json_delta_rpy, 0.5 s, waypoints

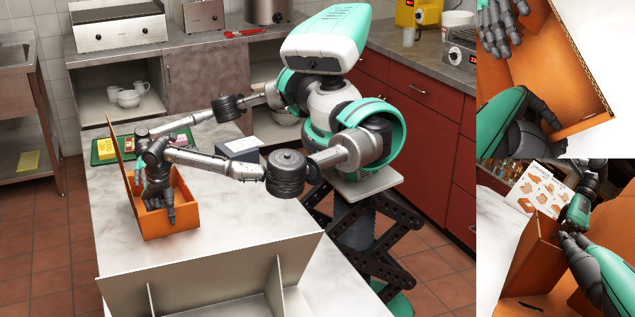R 596 -107 14, -4 55 -83, 13 83 54, 29, tips 51 105 76, 27 143 97, 4 154 102, -18 145 97, -40 122 85. L 602 102 46, -8 41 -91, -18 89 42, 1, tips 16 -36 123, 16 -58 124, 7 -45 63, -10 -43 56, -22 -42 51. Base. Camera 750 1283 842, -25 -85 -47, -95 32 -6

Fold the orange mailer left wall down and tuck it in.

{"right": {"position": {"x": 0.2, "y": -1.7, "z": -0.3}, "rotation": {"roll": 0.0, "pitch": 0.5, "yaw": 0.0}, "grip": 0.32, "thumb": {"thumb_x": -0.1, "thumb_y": -1.6, "thumb_z": 3.0}, "middle": {"middle_x": 0.0, "middle_y": -0.9, "middle_z": 0.7}, "ring": {"ring_x": 0.1, "ring_y": 0.1, "ring_z": -0.1}, "little": {"little_x": -0.7, "little_y": -1.2, "little_z": 0.8}}, "left": {"position": {"x": 2.8, "y": 0.4, "z": -1.6}, "rotation": {"roll": -4.3, "pitch": -0.6, "yaw": -0.2}, "grip": 0.00, "thumb": {"thumb_x": 1.7, "thumb_y": -19.7, "thumb_z": -7.8}, "index": {"index_x": 2.9, "index_y": 17.8, "index_z": -7.3}, "middle": {"middle_x": 0.0, "middle_y": 0.9, "middle_z": 1.0}, "ring": {"ring_x": -0.1, "ring_y": 0.0, "ring_z": -0.1}, "little": {"little_x": 0.4, "little_y": 0.1, "little_z": 0.5}}}
